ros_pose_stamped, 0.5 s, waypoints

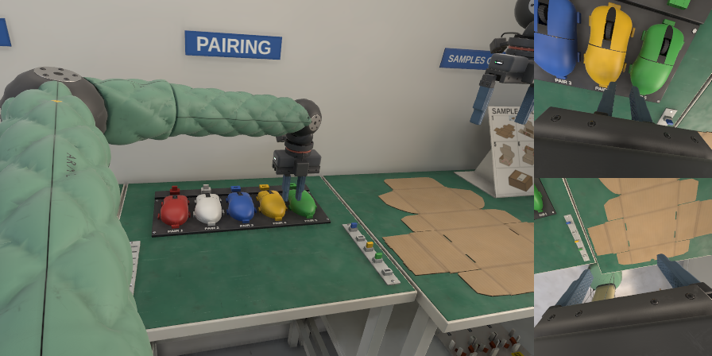R 644 -439 332, 0 0 -100, 0 -100 0, 110. L 835 -81 67, 0 1 -100, -3 -100 -1, 25. Base. Camera 123 217 494, 85 -27 -45, -26 -96 8
right_pose: {position: {x: 0.6440, y: -0.4393, z: 0.3320}, orientation: {x: -1.000, y: 0.000, z: 0.001, w: 0.001}}
right_gripper: {position: 0.1100}
left_pose: {position: {x: 0.8346, y: -0.0813, z: 0.0666}, orientation: {x: -1.000, y: 0.015, z: -0.001, w: 0.003}}
left_gripper: {position: 0.0248}
base: {forward: 0.0000, left: 0.0000, turn_left: 0.000}

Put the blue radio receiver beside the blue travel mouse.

right_pose: {position: {x: 0.6440, y: -0.4394, z: 0.3316}, orientation: {x: -1.000, y: 0.000, z: 0.001, w: 0.001}}
left_pose: {position: {x: 0.7506, y: -0.2136, z: 0.0587}, orientation: {x: -1.000, y: 0.015, z: 0.000, w: 0.002}}
